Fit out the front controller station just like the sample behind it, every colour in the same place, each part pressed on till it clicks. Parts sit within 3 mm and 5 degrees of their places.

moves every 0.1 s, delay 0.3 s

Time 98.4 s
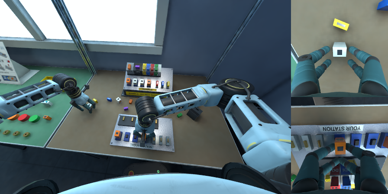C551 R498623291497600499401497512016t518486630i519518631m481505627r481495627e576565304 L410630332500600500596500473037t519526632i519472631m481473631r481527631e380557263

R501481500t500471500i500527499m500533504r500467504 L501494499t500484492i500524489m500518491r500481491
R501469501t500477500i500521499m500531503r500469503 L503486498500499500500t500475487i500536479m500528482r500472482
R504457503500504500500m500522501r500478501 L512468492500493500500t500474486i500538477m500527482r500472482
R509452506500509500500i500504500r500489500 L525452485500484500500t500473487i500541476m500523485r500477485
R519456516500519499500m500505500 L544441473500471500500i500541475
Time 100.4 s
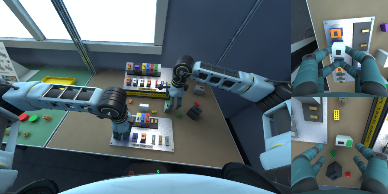C551 R538612331499600499507501600072t518456631i519544631m481544631r481456631e603558290 L478613288498600500514500599021t519517630i519479632m481495626r481505626e403553290

hold
R500500499 L500500499
hold
hold
hold
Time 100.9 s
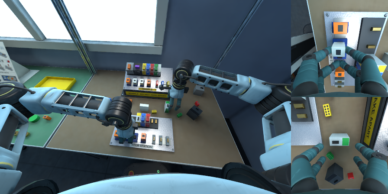C551 R539615332500600500511500599072t518456631i519544631m481544631r481456631e603559290 L480618288500600500511500599021t519517630i519479632m481495626r481505626e404555290

R499499499 L499500499
R498499499 L498500499
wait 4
R499502499 L500501502497500500500
R499504498500501500500 L501503503495500500500
R499511498 L501507503
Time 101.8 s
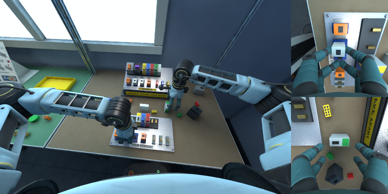C551 R539615332500600500511500599072t518456631i519544631m481544631r481456631e603559290 L480618288500600500511500599021t519517630i519479632m481495626r481505626e404555290

R500517499 L500509501498500501500
R500522499 L500511500
R500522499 L500511499t500475488i500541474
R500517499 L500511499
R500511500 L499511499
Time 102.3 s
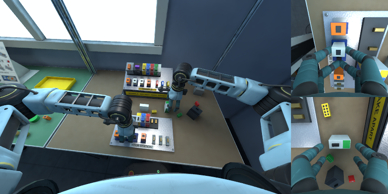C551 R539620332500600500512500599072t518456631i519544631m481544631r481456631e602561290 L480621289499600495511505599021t519516630i519479632m481495626r481505626e404557290

hold
hold
L499502499t500474487i500540477
L499498499
L499497499
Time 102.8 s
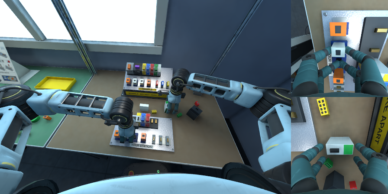C551 R539625332500600500512500599072t518456631i519544631m481544631r481456631e602563290 L480623289498600496511504599021t519516630i519479631m481495626r481505626e405558291

hold
hold
hold
R499499498t500513500i500489500m500488500r500512500 L500499499t500486494i500523491m500512493r500488493
Lt500499500i500499500m500501500r500501500
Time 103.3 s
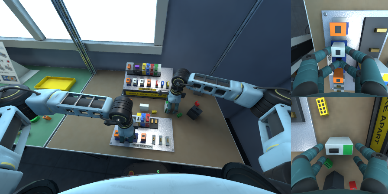C551 R539625332500600500512500599072t518456631i519544631m481544631r481456631e602563290 L480622288499600496511504599021t519516630i519479631m481495626r481505626e404558290

Rt500512500i500489500m500488500r500512500 Lt500502500i500498500m500498500r500502500
R500498499t500512500i500488500m500488500r500512500 Lt500504500i500496500m500496500r500504500
R500497499t500499500i500500499m500488500r500512500 L500495499t500511500i500491499m500486502r500514502
R499493499t500509498i500484497m500487497r500514497 L499488500500499500500t500515500i500488499m500481503r500519503
R498485497t500519494i500468490m500475490r500525490 L498473504500497500500t500510501i500493500m500481504r500519504
R495475494t500528490i500458483m500468483r500532483 L495460512500494500500i500498500m500486503r500513503
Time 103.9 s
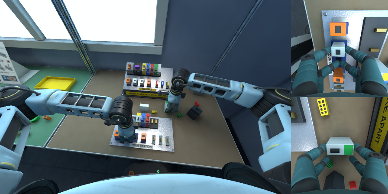C551 R539625332500600500512500599050t518469631i519535632m481530631r481470631e602562290 L480622289499600496511504599028t519520630i519475632m481492626r481508627e405558290

R488464487m500474487r500525487 L489455530501487500500i500502500r500508502
R480457479t500530490i500455481m500483492r500516492e495484507 L482460548501479500500m500495501e487479493
R471457469m500486494e490484510 L477473563501473500500e490485492
R465460462500499500500e485486513 L474486570502469500500
R461470458e479491516 L473497573502468501500
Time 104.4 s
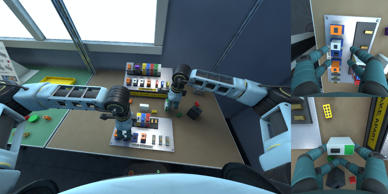C551 R537617330500600500512500599047t518471630i519534631m481506623r481495623e602560290 L478611293500600496504504600048t519531631i519468631m481472631r481528631e402552289

R461480457e476495517 L472504574503467501500
R466490462e475497516 L472515574503468501500
R472496468 L473527573503468502500
R481500478 L476538566502471502500
R489502487 L480542555503475502500
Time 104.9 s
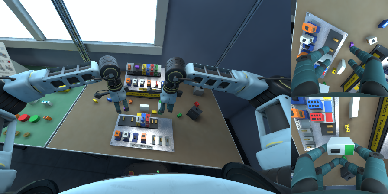C551 R521602313500600501511499599047t518471630i519534631m481505625r481494624e594555297 L467605326501600497456503590046t519531631i519469631m481469631r481530631e402550289

R496504494 L486535536503484501500
R499506497 L492523519503491501500
L497512506
hold
hold
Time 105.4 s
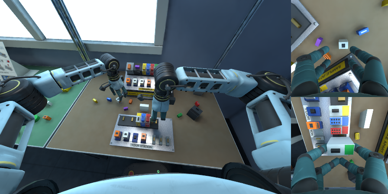C551 R515602306500600500511500599047t518471630i519534631m481505625r481494624e590555299 L459619350500600498427501569046t519531631i519469631m481469631r481530631e410556293

hold
hold
L500501499
R500501499501500501500 L499503498500501500500
R500507499 L499508498
R500515499 L500513498
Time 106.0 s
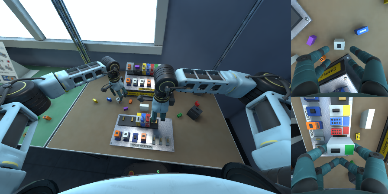C551 R514603306500600500511500599047t518471630i519534631m481505625r481494624e590555299 L458622352500600500426500567046t519531631i519469631m481469631r481530631e410556293

R499523499 L500517499
R498527499 L500517499
R498528499 L500513499
R498525499 L500508499
R499520499
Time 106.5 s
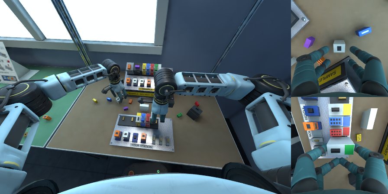C551 R514609306499600501511499599047t518471630i519534631m481505625r481494624e590559299 L458627351500600500427500568046t519531631i519469631m481469631r481530631e410559293

R500515499 L500501499
R500512499
R500511499
R500511499
R500511499
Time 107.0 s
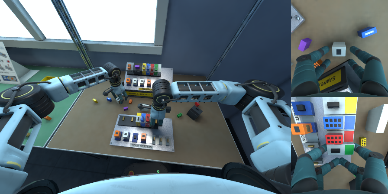C551 R514619306499600501511500599047t518471630i519534631m481505625r481494624e590562298 L458630351500600500427500568046t519531631i519469631m481469631r481530631e411560293

hold
hold
R500502499
R500498499
R500497499
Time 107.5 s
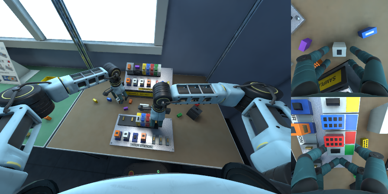C551 R513621307498600501511499599047t518471630i519534631m481505625r481494624e590563298 L458630352500600500427500568046t519531631i519469631m481469631r481530631e411560294

hold
hold
hold
hold
R500499499t500523493i500464488m500489494r500511494 L501499498t500494500i500506500m500506500r500494500
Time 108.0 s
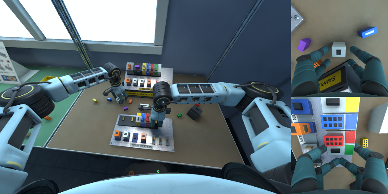C551 R514620306499600501511499599047t518471630i519534631m481505625r481494624e590563298 L458630351500600500427500568046t519531631i519469631m481469631r481530631e411560293

R500500499t500508498i500487498m500496498r500504498 L501499497t500487500i500512500m500512500r500487500
Rt500499500i500501500m500501500r500499500 Lt500487500i500512500m500512500
R500499499t500497500i500503500m500503500r500497500 Lt500487500i500512500m500512500r500487500
R500495499t500495500i500505500m500505500r500495500 Lt500494500i500511500m500511500r500494500
R500488500t500484501i500515500m500528505r500473505 L500499499t500499499i500500499m500505500r500494500
R505475501500499500500m500530506r500471506 L500496499t500497499i500503499m500503500r500498500
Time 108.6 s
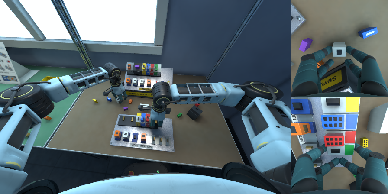C551 R514620306499600501511499599052t518469630i519536631m481507625r481492625e590563298 L458629351500600500427500568025t519519632i519478632m481481631r481518631e410560293

R512464505t500493501i500506500m500527505r500473505 L501491498t500486495i500518493m500513494r500485494
R529463513500497500500t500501500i500497500m500516502r500484502 L503476493500503500500t500476490i500533484m500526485r500473484
R546470520500496499500i500493500m500509501r500491501 L508462484500506500500t500471485i500542475m500533477r500466476
R560482526500494499500m500505500 L516453469500513500500i500542475m500526482r500473481
R568491530500494499500 L524452454500519500500
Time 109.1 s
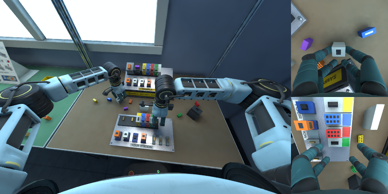C551 R518610308499600501510499600075t518456631i519547631m481537631r481463631e594558296 L459626350500600500427500568022t519517631i519478632m481494628r481506628e410559292

R571498532499494499500 L529462442500524500500e488482494
R572500532500494499500 L531475436499526500500e492487496
R571500532500493499500 L532488434499527500500e498493499
R571500532500493499500 L533495433498528500500e503498501
R571503532500493499500 L534499433498528500500e508501506
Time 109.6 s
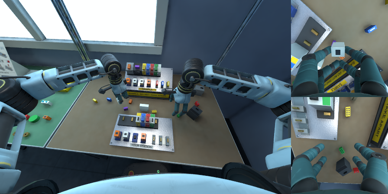C551 R542605320499600500502500600068t518458631i519542631m481542631r481459631e609555284 L467610335500600502445498583021t519516631i519479632m481495627r481505627e404552290

R571507532500494499500 L534500433498528500500e514501509
R569519531501494498500 L533500434499527500500e519500511
R565531529501494498500 L531502436499526500500
R550541522 L526507444499523500500
R534543514501497499500 L520513456499518500500
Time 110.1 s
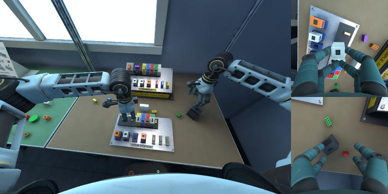C551 R576608335498600499491500600068t518458631i519542631m481542631r481459631e618554271 L482608303500600501487499599021t519516631i519479632m481495627r481505627e407550292

R517534507 L512516473499511500500
R506522502 L505514486t500474487
R501510500 L501509494499502499500
L500504497
hold
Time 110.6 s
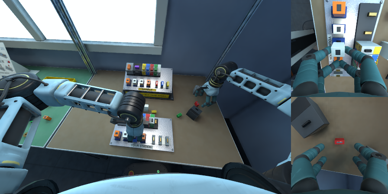C551 R590624341499600499486500599068t518458631i519542631m481542631r481459631e618557270 L490613287499600501511499599021t519516631i519479632m481495627r481505627e415553296

hold
Lt500475489m500505499r500494498
Lm500488503r500512503
Lm500488503
hold
Lm500489502r500511502
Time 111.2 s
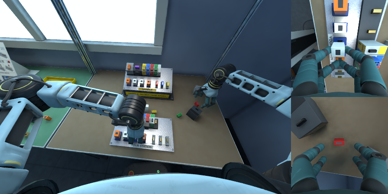C551 R591625341499600500486500599068t518458631i519542631m481542631r481459631e618557270 L491614286500600500512500599021t519516631i519479632m481494628r481505628e415554296

Lm500489501r500511501
Lm500489501r500511501
Lm500490500r500511500
hold
hold
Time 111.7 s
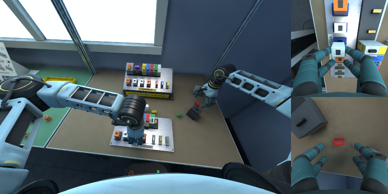C551 R591625341499600500486500599068t518458631i519542631m481542631r481459631e618557270 L491614286500600500512500599021t519516631i519479632m481478631r481521631e415553296

hold
hold
R499502498t500511500i500489500m500489500r500510500 L499499501498500500500
R499505498t500507499i500490499m500490499r500510499 L499501504497500500500
R499512498500500499500t500503500i500497500m500496500r500503500 L499507504
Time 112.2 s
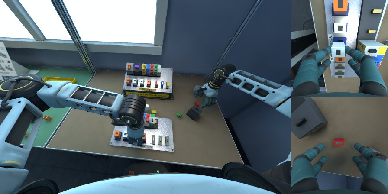C551 R591625341499600500486500599068t518458631i519542631m481542631r481459631e618557270 L491614286500600500512500599021t519516631i519479632m481470631r481530631e415553296

R499516499t500504500i500495500m500495500r500505500 L499514502
R499515499t500511499i500486498m500486498r500514498 L499515499
R499511499t500505500i500496500m500497500r500504500 L499512498
Rt500508498i500487497m500487497r500513497 L499510499
Rt500497501i500504501m500505501r500495501 L499510499
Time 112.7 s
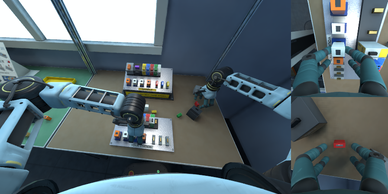C551 R590630341500600500486500599048t518468631i519532631m481531631r481469631e617559271 L490618288500600497512503599021t519516631i519479632m481470631r481530631e415556295

Rm500504501 L499511499
Ri500507501r500493501 L499511499
L499511499
L499511499
hold
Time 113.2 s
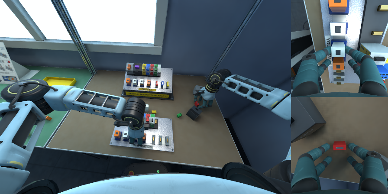C551 R590631341500600500486500599044t518469631i519529631m481529631r481470631e617559271 L490622288500600498512502599021t519516631i519479632m481470631r481530631e415558296

hold
L499502500
L499498499
L499497499
hold
hold
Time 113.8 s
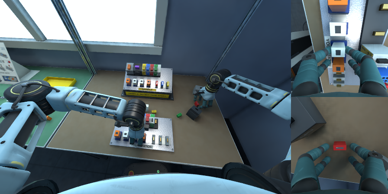C551 R590631341500600500486500599046t518469632i519531631m481530631r481469631e617559272 L490623288499600498512502599021t519516631i519479632m481470631r481530631e415558296

hold
hold
Rt500507500i500494500m500494500r500506500 L499499500t500480492i500533484m500499500r500501500
Rt500513500i500488500m500488500r500512500 Lt500493498i500512496m500499500r500501500
Rt500513500i500488500m500488500r500512500 Lt500501500i500499500
R499499499t500513500i500488500m500488500r500512500 Lt500503500i500497500m500497500r500503500
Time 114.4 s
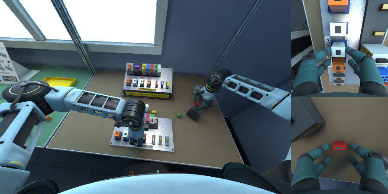C551 R590631341500600500486500599046t518469632i519531631m481530631r481469631e617559271 L490623287500600498512502599021t519516631i519479632m481470631r481530631e415558295

Rt500506500i500489500r500511500 L499498499t500505500i500496500m500495500r500505500
R499498499t500500499i500500499m500494500r500505500 L500495499t500516499i500491499m500493500r500507500
R499494499i500500499m500495500r500505500 L500487499t500513499m500497500r500503500
R499487498t501514495i500483494m500487495r500512495 L500478499t500509499i500495499m500502500r500498500
R495470496t501524490i500468486m500474486r500526486 L499468501500498500500t500502500m500505500r500495500
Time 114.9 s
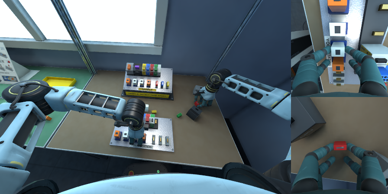C551 R590631341500600500486500599024t518481633i519521633m481516631r481485631e617559271 L490623288500600498512502599030t519520632i519474632m481466631r481534631e415558295

R488454490500501500500t500530485i500458476m500467477r500533477 L500461505500494500500
R473443479500502500500t500528486i500458475m500474481r500526481 L501458514500486500500i500501500
R457442466500504500500 L503460522500478500500
R444455456499505500500t500526487i500458476 L504467531500471500500
R438471451499506500500 L505476537501466500500e507485502
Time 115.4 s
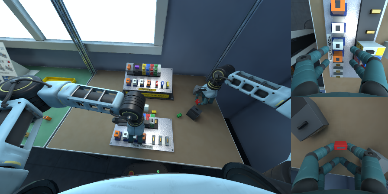C551 R588620339500600501487500599021t519484631i519522632m481505628r481495627e619556269 L491611289500600498508502600047t519532631i519468631m481468631r481532631e414552295

R435486449499506500500e496496509 L505486541501463500500
R435494449499506500500 L505494542501461500500
R434498448499506500500 L505501542501461500500
R434499448498506501500 L505507541501461501500
R433500448499507501500 L506515542502461501500
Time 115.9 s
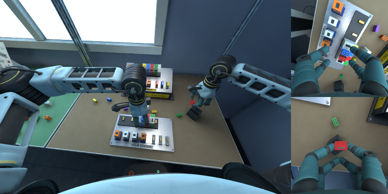C551 R566605323501600501494499600021t519484631i519522632m481505627r481495627e620553268 L493599302501600498467502594046t519531631i519469631m481469631r481532631e416546296

R434501448499507501500e465504545 L506522542502461501500
R434508448499506501500e454509549 L506528541502461500500
R436517449499506501500e448514548 L505529540502462500500
R444529455499505501500e446521540 L504525535502466500500
R455537463499504501500 L503518529502472500500
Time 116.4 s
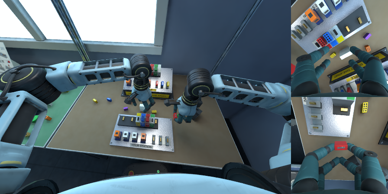C551 R535605300501600501505499600021t519484631i519522632m481505627r481495627e607555286 L496604322500600499417500555046t519531631i519469631m481469631r481532631e425549299

R471533475 L502511519501481500500
R485523486 L502505511501489500500
R495512494
hold
hold
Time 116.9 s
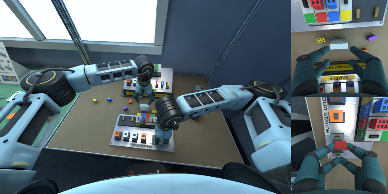C551 R516617284502600500511500599021t519484631i519522632m481505627r481495627e589564298 L498613336500600499401500515046t519531631i519469631m481469631r481532631e432552300

hold
R499502499503500500500i501458475 L499502499t500506500i500494500m500494500r500506500
R499504499506499500500 L499505499t500513500i500487500m500487500r500513500
R499507498506499500500 L499513499t500512500m500488500r500512500
R499509498 L499521499
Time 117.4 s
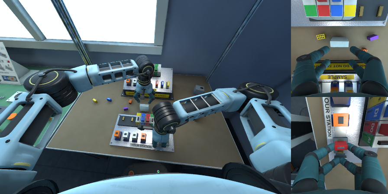C551 R515620283501600500511500599021t519484631i519522632m481505627r481495627e589564298 L499613337500600500401500513046t519532631i519469631m481469631r481532631e432552300

R499511499 L499527499
R500511499 L499527500
R500510499 L499521500
R500510500 L500513500501500499500
R499509500 L500506499
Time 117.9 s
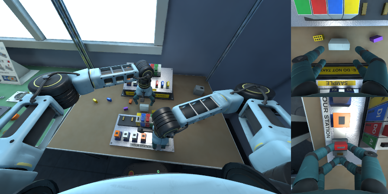C551 R514623283501600505510494599021t518484631i519522632m481505627r481495627e588566298 L498621337500600500401500513071t519544631i519457631m481457631r481543631e432556300

R499505500
R499501500t500527486i500458476
R499497500
R499496500
hold
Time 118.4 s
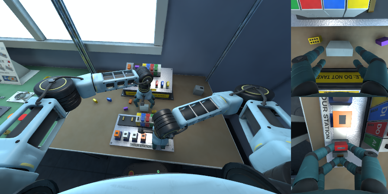C551 R515625284500600506510494599021t518485630i519522632m481505627r481495627e588567298 L498625337500600500401500513071t519544631i519456631m481456631r481544631e432558300

hold
hold
hold
R499498499t500514494i500477491m500486492r500514492 Lt500489500i500512500m500512500r500488500
R499499499t500499500i500499500m500499500r500499500 L500500498
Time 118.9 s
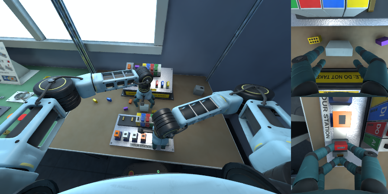C551 R515624283501600505510495599021t518485630i519522632m481505627r481495627e588566298 L498625337500600500401500513071t519544631i519456631m481456631r481544631e432558299

Rt500498500i500502500m500502500r500498500 L500500497t500489500i500512500m500512500r500488500
R499498499t500496500i500504500m500504500r500496500 Lt500488500i500512500m500512500r500488500
R499494499t500490500i500509499m500515501r500486501 Lt500499500i500501500
R500488500500502500500t500484500i500514499m500521503r500480503 Lt500490498i500516497m500514497r500487497
R503472502500509500500t500489500i500508499m500520503r500481503 Lt500481494i500532489m500525490r500475491
R507457505500518500500t500495500i500501500r500487502 Lt500473491i500543482m500533484r500467484
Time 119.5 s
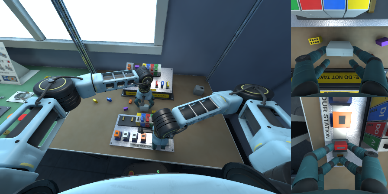C551 R515624283501600505510495599028t518481631i519525632m481508628r481491628e588566298 L499625336500600500401500513050t519532632i519466632m481471631r481529631e432558299

R513445509500532500500i500497500m500507501r500493501 L500498499t500474491m500526487r500474487
R518442513500544500500m500504500r500496500 L500497499t500470490i500545480m500517491r500483491
R521452515500552500500 L500492499m500513494
R522466516500555499500 L500487499r500486493
R522481515499556499500r500499500 L501480497500503500500
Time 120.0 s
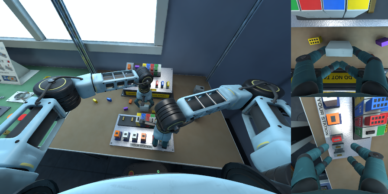C551 R518608286501600505535495594047t518469631i519532631m481529631r481471631e592558298 L499625336500600500401500513047t519531631i519467631m481495623r481506623e432558299

R522491515499557500500 L502474495500506500500
R522497515500557500500e522494483 L505469491500512500500m500514492
R522500514500556500500 L508466487500517500500
R522500513500555500500 L511464483500523500500
R522500512500555500500 L512464481499527500500
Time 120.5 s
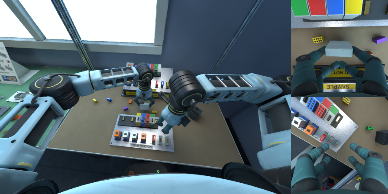C551 R527596292504600502593496537047t518469631i519532631m481531631r481469631e602554291 L499618335500600501401500517047t519531631i519467631m481495624r481506624e431554299

R522499512500556500500 L513466479499529500500
R522499512501556500500 L514471479499530500500
R522499511501555500500 L514477479500530500500
R522500509501555500500 L514484479500530500500
R522500508501555500500 L514490478500530500500
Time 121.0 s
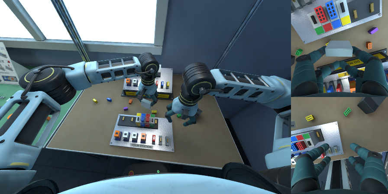C551 R537597299503600498589497455047t518469631i519532631m481531631r481469631e610553282 L504603328501600500414500551047t519531631i519467631m481495624r481506624e433547300

R523500508501556500500 L514495478500530500500
R523499508501556500500 L513498478500530500500
R522499507501556500500 L513499478500530500500
R522499506501555499500 L513499478499530500500
R522499505501555499500 L513500479499530500500
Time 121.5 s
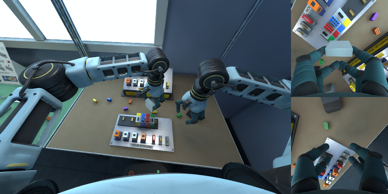C551 R548597303500600498526498403047t518469631i519532631m481531631r481469631e617553272 L511598319501600500446500584047t519531631i519467631m481495624r481506624e436545300

R522499504501555499500 L513501479500529500500
R522500504501556499500 L512503481500527500500
R522500504500556499500 L510507483500523500500
R523500504500555499500 L507511487500518499500
R522499503500553499500 L505513491500512499500
